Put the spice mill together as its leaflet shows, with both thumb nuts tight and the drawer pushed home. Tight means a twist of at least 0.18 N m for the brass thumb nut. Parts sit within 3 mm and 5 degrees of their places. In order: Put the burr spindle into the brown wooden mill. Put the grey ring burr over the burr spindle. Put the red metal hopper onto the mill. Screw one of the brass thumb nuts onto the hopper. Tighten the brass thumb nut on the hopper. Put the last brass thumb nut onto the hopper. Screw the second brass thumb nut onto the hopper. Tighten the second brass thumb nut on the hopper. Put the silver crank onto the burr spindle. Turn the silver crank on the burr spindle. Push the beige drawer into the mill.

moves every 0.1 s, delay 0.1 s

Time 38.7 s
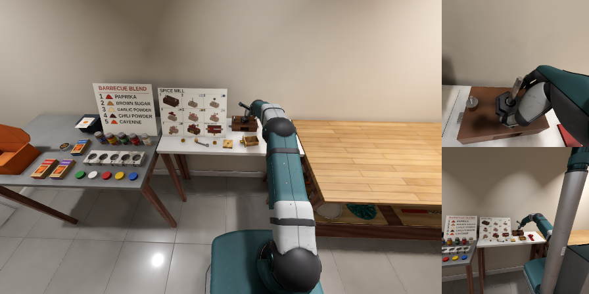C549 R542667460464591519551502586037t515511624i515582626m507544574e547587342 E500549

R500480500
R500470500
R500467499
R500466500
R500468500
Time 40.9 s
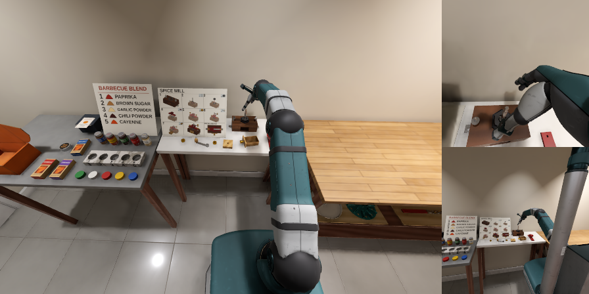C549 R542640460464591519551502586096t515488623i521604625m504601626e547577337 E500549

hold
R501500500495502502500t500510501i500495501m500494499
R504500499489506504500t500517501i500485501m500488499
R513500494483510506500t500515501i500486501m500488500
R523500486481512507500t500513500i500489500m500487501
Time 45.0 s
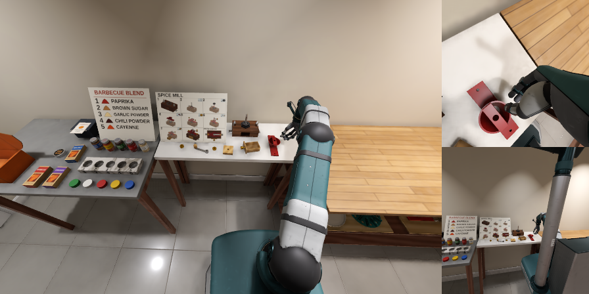C549 R595671419440580491579560512013t515533624i521561625m504561625e573588337 E500549

R492514498
R494511499
hold
R499502500
hold
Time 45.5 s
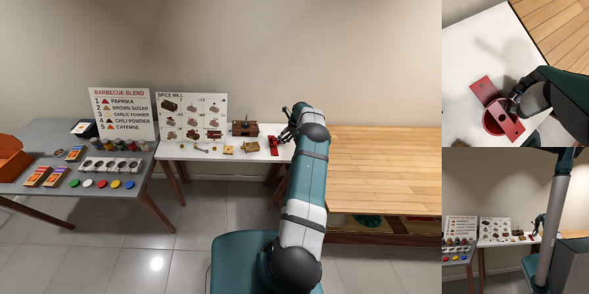C549 R592677419441580489579560514013t515533624i521561625m504561625e572589337 E500549

hold
Rt500505500i500495500m500495500
hold
Rt500505500i500495500m500495500
Ri500494500m500495500
Rt500499500i500495500m500495500
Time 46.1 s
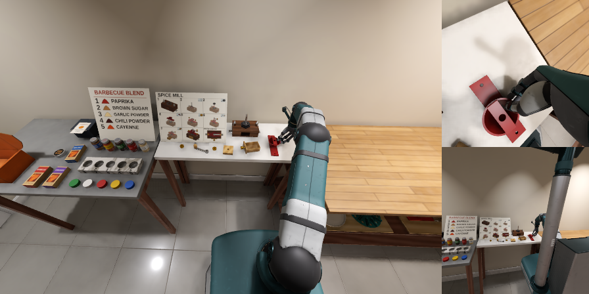C549 R592677419441580489579560514003t515537625i521555626m504555625e572589338 E500549

Rt500502499i500499499m500500499
Rt501511496i499495497m500499498
Rt502519493i499491496m500497498
Rt502523491i499487494m501494497
hold
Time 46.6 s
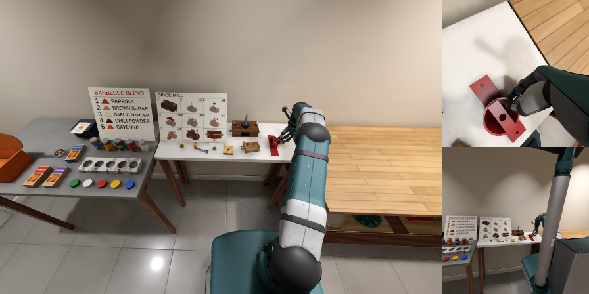C549 R592677419441580489579560514000t516540624i521553625m504554624e572589338 E500549

Rt502520492
Rm500494497
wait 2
R499488500
R498475501501502500500
R493461502501507500500
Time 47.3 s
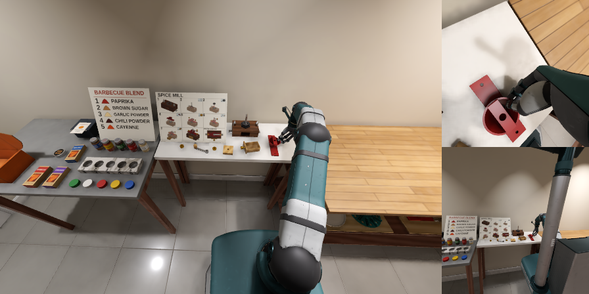C549 R592676419441580489579560514000t516540624i521553625m504553624e572588337 E500549

R488456504500513500500
R483459506500517500500
R481465506500519500500
R480471506500520500500
R480473507501520500500
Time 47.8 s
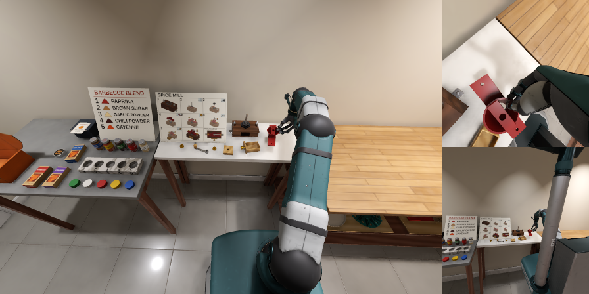C549 R584655422440580506580560493000t516540624i521552625m504553624e566576333 E500549

R480474507501520500500
R479474507500520500500
R479475507500520501500
R479476508501520501500
R478480507501520501500
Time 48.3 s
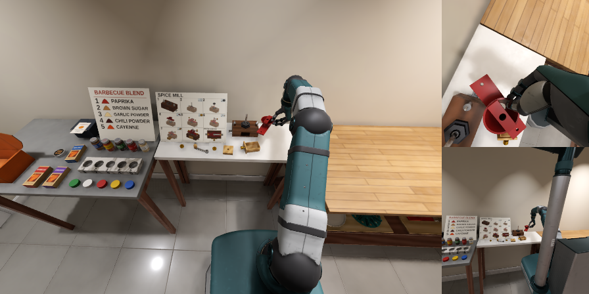C549 R574642426446580528572561466000t516540624i521552625m504554624e560571332 E500549

R477484507501519501500
R477487508500519501500
R477490509501520501500
R477495508501520501500
R476497508501520501500
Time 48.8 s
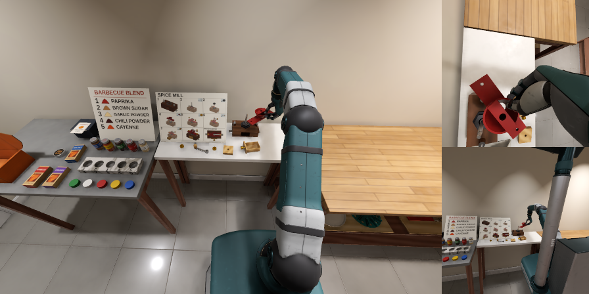C549 R564635431457579545557562446000t516540624i521552625m504554624e555570332 E500549

R476499508501519501500
R477501509501518501500
R478502509501517501500i499488495m500493497
R479502508501515501500
R481502507500513501500
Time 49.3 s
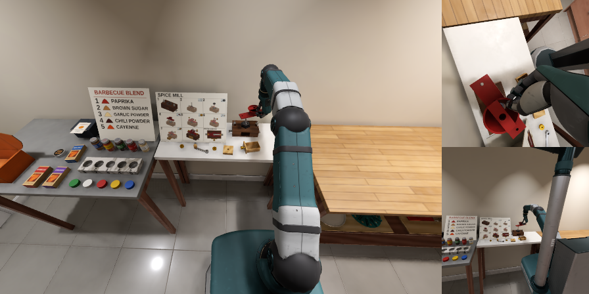C549 R551635436475577558534564430000t516540624i522552625m504554624e547574335 E500549

R482503506500511501500
R484503507501509501500
R486503505501506501500
R492501503
R497500501500501500500
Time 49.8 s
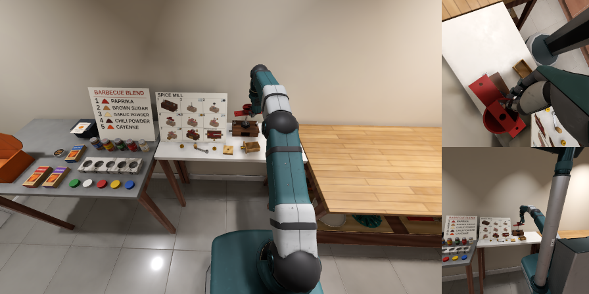C549 R543637439484577562521564426000t516540624i523552625m504553625e544579338 E500549

hold
Rm501492496
R500500500501501500500
R500506500502505500500
R499513499502508501500
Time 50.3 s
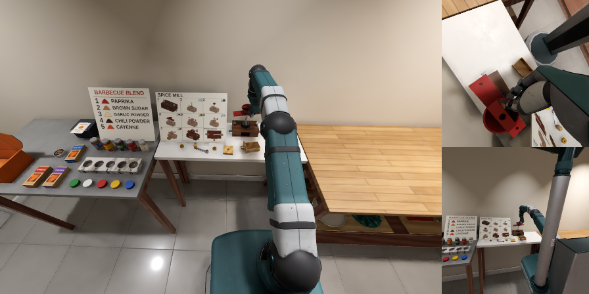C549 R543637440484577562520564426000t516540624i523552625m504553625e543580338 E500549

R499518499502506501500
R499521499
R500519500500501500500
R500515500
R500509500500500500500
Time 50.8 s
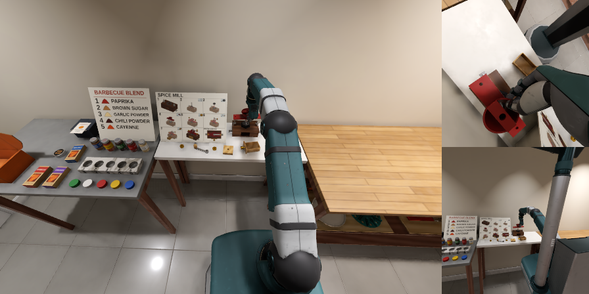C549 R543647440489575565514566426000t516540624i523552625m504553625e543579338 E500549

hold
hold
hold
R500500500
R500502500
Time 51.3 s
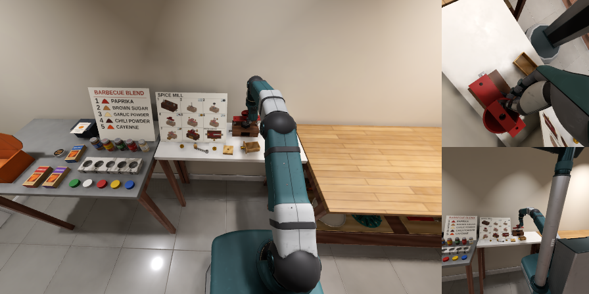C549 R543649440489575565514566426000t516540624i523552625m504553625e543579338 E500549

R500504500
R500505500
R500506499
R500506499
R500505499
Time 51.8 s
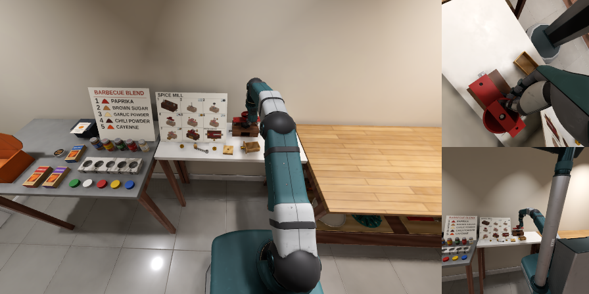C549 R543652440489575565514566426000t516540624i523552625m504553625e543580338 E500549

R500505500
R500504500
R500503500t503520492m500492495
R500503500
R501503500
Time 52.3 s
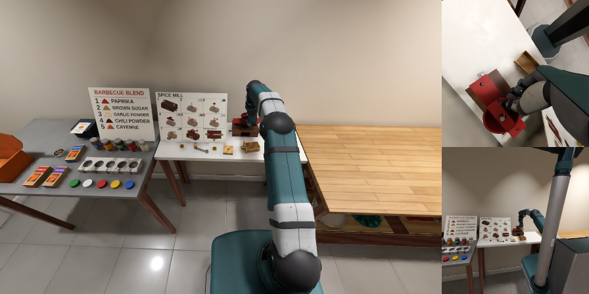C549 R543654440489575565514566426000t517539624i523552625m504553624e543581339 E500549

hold
R500500499
hold
hold
R500503500
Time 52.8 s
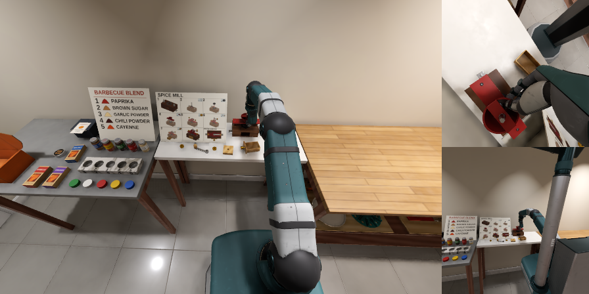C549 R543654440489575565514566426000t517539624i523552625m503552624e543581339 E500549

R499506500
R499507500
R498506500
hold
R499501500
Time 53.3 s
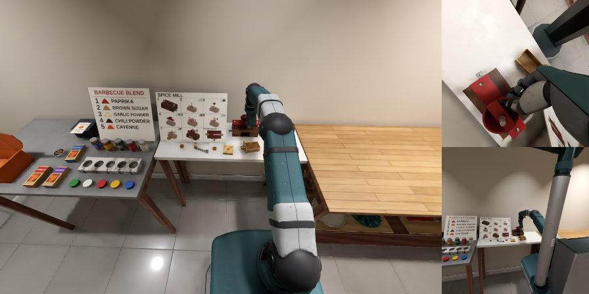C549 R543657440489575565514566426000t517539624i523552625m503552623e543582339 E500549

hold
Rt501520491
Rt500516494i498491496m501494497
Rt500505498i499497499m500498499
Rt500499500i500501500m500501500
Rt500497500i501503500m500503500
Rt500496500i501505500m500505500
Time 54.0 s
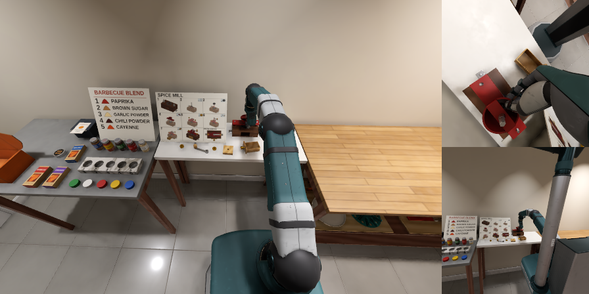C549 R542657440489575565514566426001t517538624i523554625m503553624e543582339 E500549

hold
Rm500502500
Ri499502500m500501501
Rt499499500i498502500m500502501
hold
Rm501502501
Rt499499500
Ri500501500
R500499500
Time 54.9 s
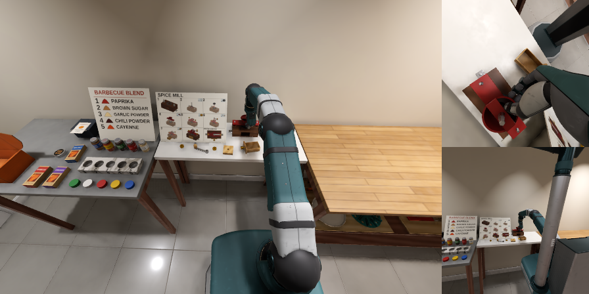C549 R542657440489575565514566426012t516533624i521560625m504560625e543582339 E500549

R501492496
R502483493
R502479491
R502479491
R501483493
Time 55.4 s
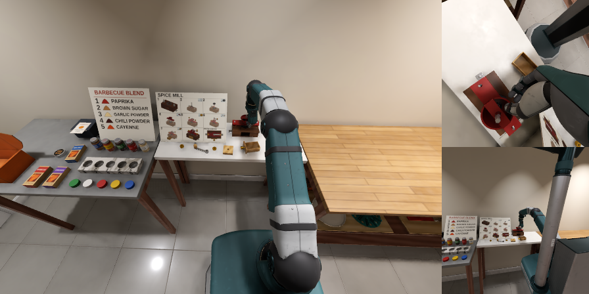C549 R543651437489575565514566426012t515533624i522561625m504560625e543577337 E500549

R501486494
R501492496
hold
hold
hold
Rt500499501i500502501
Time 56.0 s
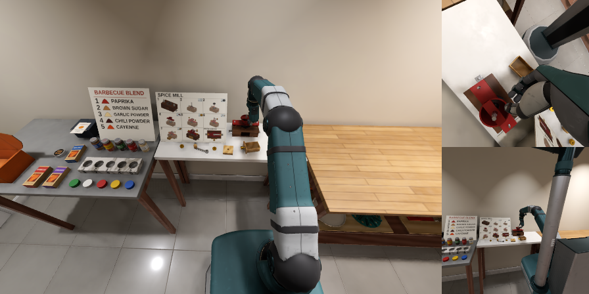C549 R543646435489575565514566426012t515533624i522561625m504560625e543572334 E500549

Rt499489502i499513503m500493494
Rt500474502i497529502m501482476
Rt500463499i496537498m502483460
Rt501466497i495531496m502493460
Rt500478496m501500477
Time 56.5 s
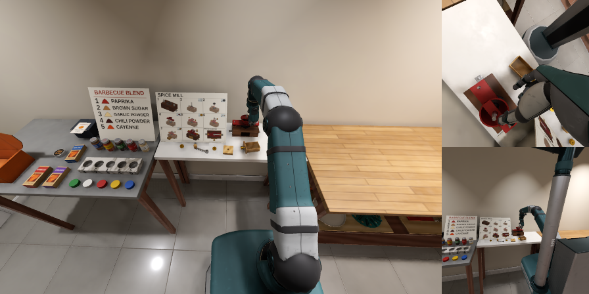C549 R543646435489575565514566426058t515497625i517599626m506542585e543572334 E500549

hold
Rt500497499m500501496
hold
hold
R501500500501493499500t500512502i499488502
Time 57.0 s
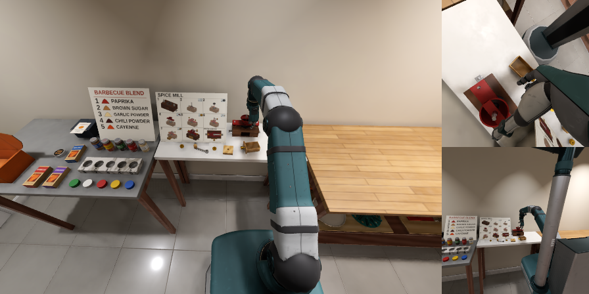C549 R543646435489575565514566426072t515488623i516606624m506544574e543572334 E500549

R501499500503486499500t500517502i499482502
R502498500505480498500t500515501i500484501
R501498499506475497500t500510500i500488500
R500498499507472496500t500510500i500489500
R498498498507471495500t500513500i500488500
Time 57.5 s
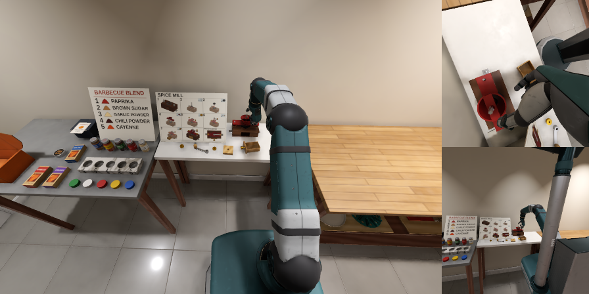C549 R543645435468571563542570442040t515508625i515583625m506544574e544567330 E500549

R496498497507470494500i500495500
R494498497507470493500t500508500i500495500
R492498496507471493500t500501499i501494499
R490498495507471492500t500501500i500497500
R486498494507471492500t500505499i500494499m500500499
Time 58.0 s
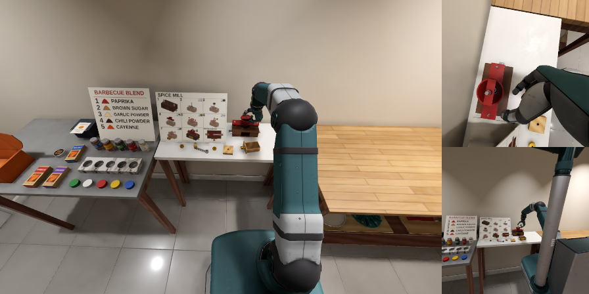C549 R539644433447569549571568482025t515518624i516572625m506544574e545560325 E500549

R483499492507471491500t501514498i501488498m500500497
R479498491507471491500t500501500i500502500m500500501
R477499489506471490500m500500501
R474499488506471490500
R472499487506471490500
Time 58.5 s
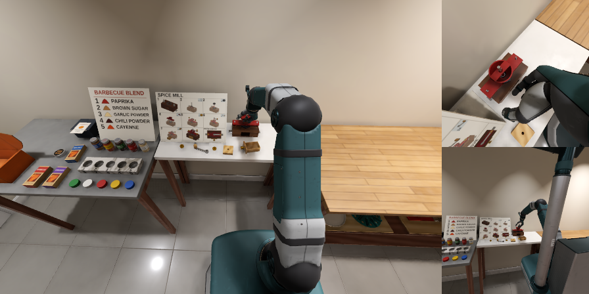C549 R528644427438574527578555529022t515521624i515573625m506544574e542555320 E500549

R471499487507472490500
R471500487507472490500t500499500
R472502488507472489500
R472504488507472489500
R473507489508472488500
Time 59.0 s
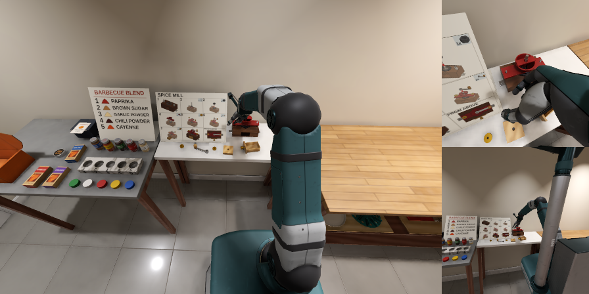C549 R514645420445583507562535571023t515520624i515574625m506544574e538551316 E500549

R473510489508472488500
R475513489508473488500
R476516489508474487500
R477520490509474487500
R478523490509474486500
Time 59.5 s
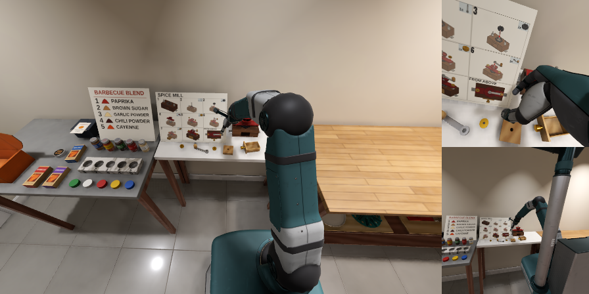C549 R503653414465594498526512596024t515520624i515574625m506544574e533552315 E500549

R480524491509475486500
R482524491509476487500
R483523492509479488500
R485521492508481489500
R487518493507484491500
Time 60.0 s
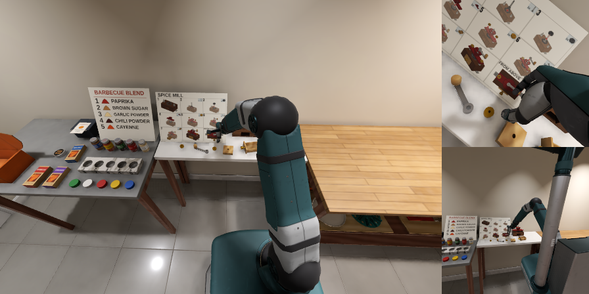C549 R496664410486599503489496599024t515520624i515574625m506544574e529554317 E500549

R489515494506487492500
R491512496505489494500
R493509496504492495500
R496506497502495497500
hold
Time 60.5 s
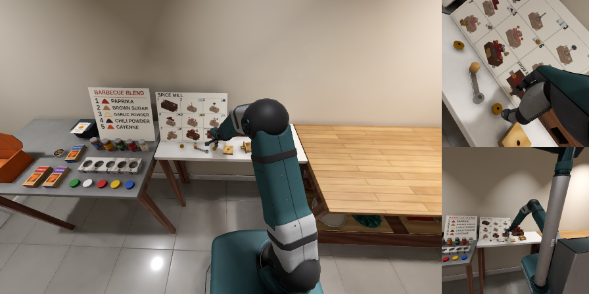C549 R491671408497599510468489594024t515520624i515574625m506544574e525557319 E500549

hold
hold
R500510500498500500500
R499520501495500499500
R499526501494500498500
R500523501495500499500
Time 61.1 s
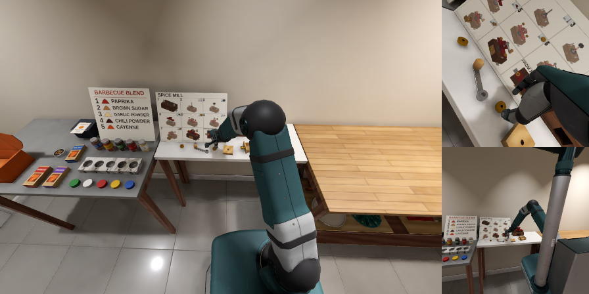C549 R491676408498600506468494594024t515520624i515574625m506544574e524561323 E500549

R501518500496500499500
R500513501497500499500
hold
R500503500
hold
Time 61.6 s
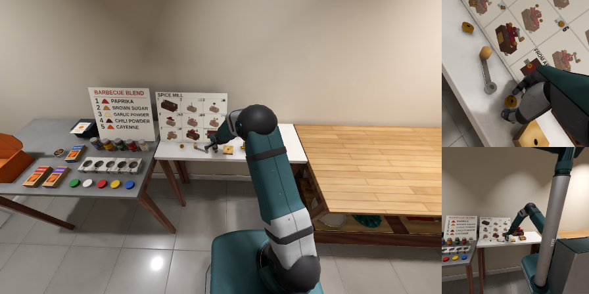C549 R491683408500600500468500595024t515520624i515574625m506544574e523565326 E500549

hold
Rt500505500i500496500
hold
Rt500505500i500496500
Rt500504500i500496500
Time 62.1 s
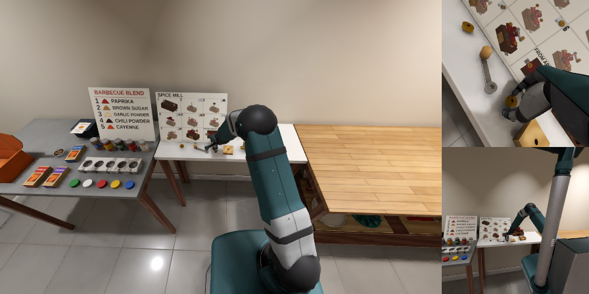C549 R491683408500600501468500595018t515524624i515570625m506544574e523565326 E500549

Rt500504500i500496500
Rt500504500i500496500
Rt500504500i500496500
Rt500501500i499500500
Rt500506498i500495498m500500499
Rt501512497i502489497m500500497
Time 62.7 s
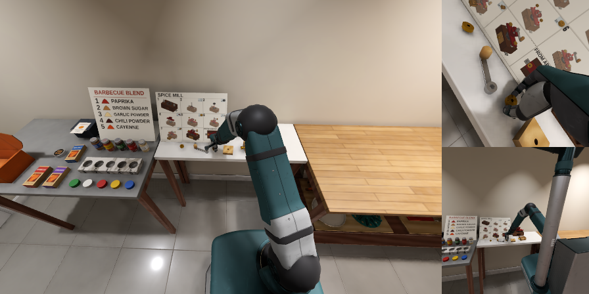C549 R491683408500600501468500595012t515528625i515567625m507544574e523565326 E500549

Rt501515496i502485496
Rt501514496i502486496m500500497
Rt502515496i502486496m500500497
Rm500500497
Rm500500497
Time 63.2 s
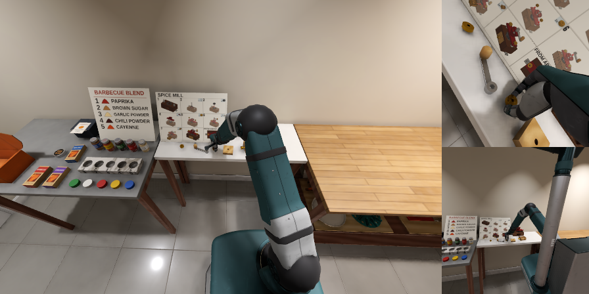C549 R491683408500600501468500595009t515530624i516565625m507544569e523565326 E500549

R500497500m500500497
R502488500502501501500
R504476501505501502500m500500497
R506463502509501503500
R508454502511501503500
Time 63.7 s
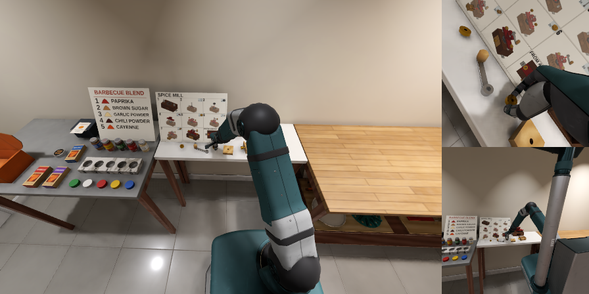C549 R492677408498600505469495595009t515530624i516565625m507544565e525560322 E500549

R509449502512502504500m500501498
R509447503512502504500
R512448505512502504500
R518451509512503503500
R529464515509506502500
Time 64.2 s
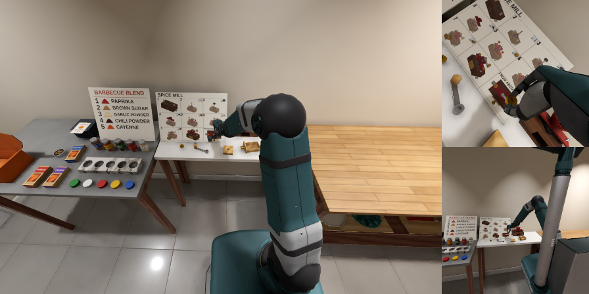C549 R497651411492596527473472592010t515530624i516565625m507545563e532547309 E500549

R539477521506508502500
R546490526503509501500
R548496528502509500500
R549499528501509500500
R550500528501509500500
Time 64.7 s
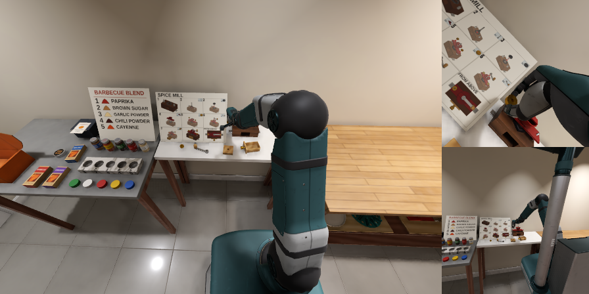C549 R517642423495593535487464592010t515530624i516565625m507545563e538548311 E500549

R550500528500509500500
R550500528501508500500
R550500528501508499500
R550501528501508499500
R550503528498508500500
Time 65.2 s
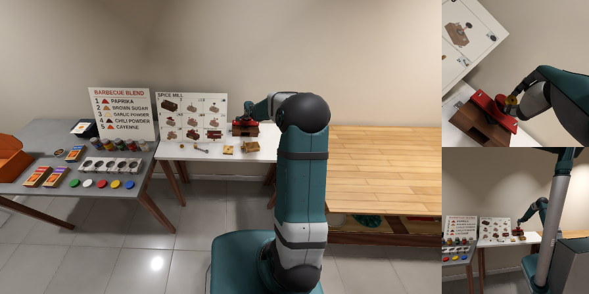C549 R542642438500593536501464593010t515530624i516565625m507545563e546555320 E500549

R546507526494507500500
R534512520489505501500
R520516513486503501500
R509517506485501501500
R503517503486500501500t503515495
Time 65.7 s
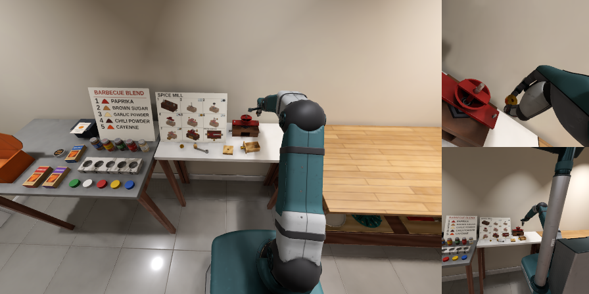C549 R559648448502598520510480597010t515530624i516565625m507545563e551566330 E500549

R501516502488500501500
R501515501490500501500
R501514501492500501500
R500513501495500501500
R500509500
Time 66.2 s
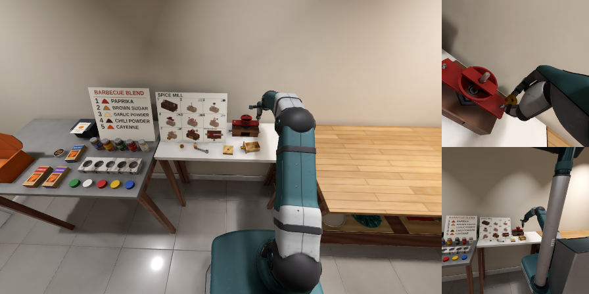C549 R559656448500600501510499600010t516531624i516565625m507545563e552575335 E500549

R500503500499500500500
hold
hold
R500503499502501500500
R501506498503501500500
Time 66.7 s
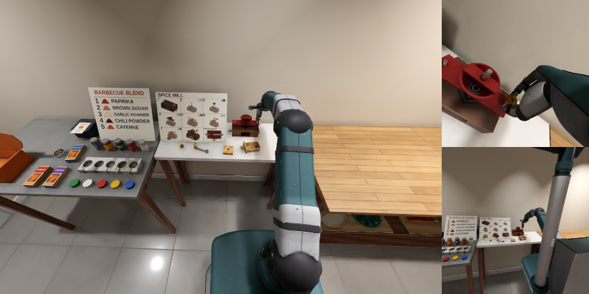C549 R559657448500600500510500600010t516531624i516565625m507545563e552575336 E500549

R501506498
R500505500
R500504501
R500504500
R500504500
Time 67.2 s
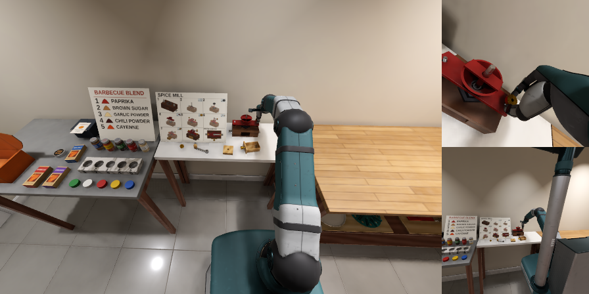C549 R559660448500600502511498599010t516531624i516565625m507545563e552575336 E500549

R500504500
R500503500
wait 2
Rt502507498i501493498
Rt500499500i500499500
Rt500498500i500501500
Rt500499500i500501500
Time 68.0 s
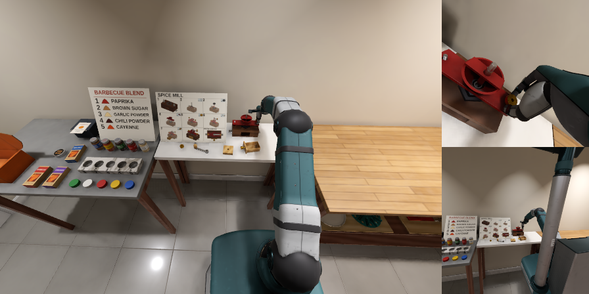C549 R559662448500600502511498599012t515528624i516566625m507545563e552576336 E500549

hold
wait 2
R494498501499500501500t500501500
R488497501498499501500
R487497494498499501500
R492499486t500498500i500499500m500499504
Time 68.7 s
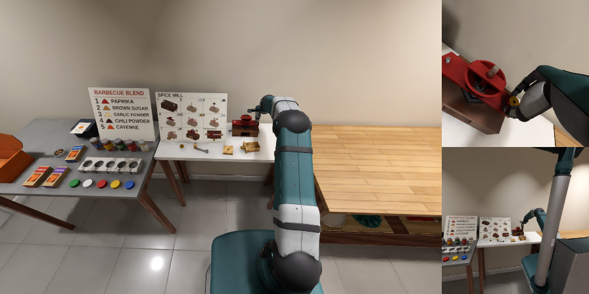C549 R556661448499600501510500600012t516529624i516567625m507545563e551576336 E500549

R503499490i499500500m500498507
R514500498500500499500m500499507
R521500498499500498500
R525500495499501498500
R522501509i499491499
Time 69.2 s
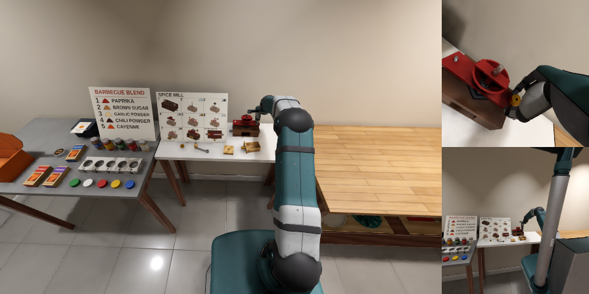C549 R560661444501600500509500600018t515527624i515575626m507544570e553573334 E500549

R512501526i501488498
R496501523500500500500i501495499m500500501
R486501508500500501500i500501500m500500502
R480498502501500502500
R478500504501500502500
